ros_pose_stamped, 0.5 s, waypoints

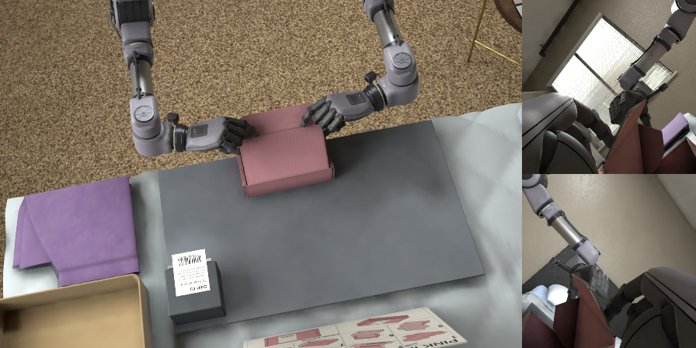R 420 -76 854, 23 71 -67, 1 68 73, 34, tips 15 13 124, 24 80 126, 5 44 75, -11 40 67, -27 38 60. L 418 97 854, 24 -70 -67, -3 68 -73, 34, tips 15 -13 124, 24 -80 125, 5 -43 74, -11 -40 66, -27 -38 60. Base. Camera 1270 -66 2216, -49 1 -87, 17 98 -9
right_pose: {position: {x: 0.4196, y: -0.0757, z: 0.8536}, orientation: {x: 0.052, y: 0.911, z: 0.396, w: 0.102}}
right_gripper: {position: 0.0339}
right_thumb: {thumb_x: 0.0148, thumb_y: 0.0131, thumb_z: 0.1243}
right_index: {index_x: 0.0235, index_y: 0.0804, index_z: 0.1256}
right_middle: {middle_x: 0.0050, middle_y: 0.0437, middle_z: 0.0748}
right_ring: {ring_x: -0.0113, ring_y: 0.0400, ring_z: 0.0666}
right_little: {little_x: -0.0270, little_y: 0.0375, little_z: 0.0599}
left_pose: {position: {x: 0.4181, y: 0.0975, z: 0.8538}, orientation: {x: -0.060, y: 0.912, z: -0.393, w: 0.106}}
left_gripper: {position: 0.0340}
left_thumb: {thumb_x: 0.0149, thumb_y: -0.0128, thumb_z: 0.1244}
left_index: {index_x: 0.0235, index_y: -0.0801, index_z: 0.1251}
left_middle: {middle_x: 0.0050, middle_y: -0.0435, middle_z: 0.0742}
left_ring: {ring_x: -0.0113, ring_y: -0.0399, ring_z: 0.0661}
left_little: {little_x: -0.0270, little_y: -0.0375, little_z: 0.0596}
base: {forward: 0.0000, left: 0.0000, turn_left: 0.000}

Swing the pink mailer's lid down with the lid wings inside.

right_pose: {position: {x: 0.4039, y: -0.0755, z: 0.8353}, orientation: {x: -0.010, y: 0.903, z: 0.395, w: 0.167}}
right_gripper: {position: 0.0331}
right_thumb: {thumb_x: 0.0151, thumb_y: 0.0136, thumb_z: 0.1243}
right_index: {index_x: 0.0235, index_y: 0.0784, index_z: 0.1256}
right_middle: {middle_x: 0.0050, middle_y: 0.0437, middle_z: 0.0750}
right_ring: {ring_x: -0.0115, ring_y: 0.0402, ring_z: 0.0654}
right_little: {little_x: -0.0270, little_y: 0.0375, little_z: 0.0586}
left_pose: {position: {x: 0.4024, y: 0.0975, z: 0.8357}, orientation: {x: -0.003, y: 0.903, z: -0.394, w: 0.170}}
left_gripper: {position: 0.0318}
left_thumb: {thumb_x: 0.0150, thumb_y: -0.0138, thumb_z: 0.1244}
left_index: {index_x: 0.0235, index_y: -0.0783, index_z: 0.1261}
left_middle: {middle_x: 0.0050, middle_y: -0.0435, middle_z: 0.0747}
left_ring: {ring_x: -0.0114, ring_y: -0.0400, ring_z: 0.0665}
left_little: {little_x: -0.0271, little_y: -0.0377, little_z: 0.0602}
base: {forward: -0.0002, left: 0.0003, turn_left: 0.000}
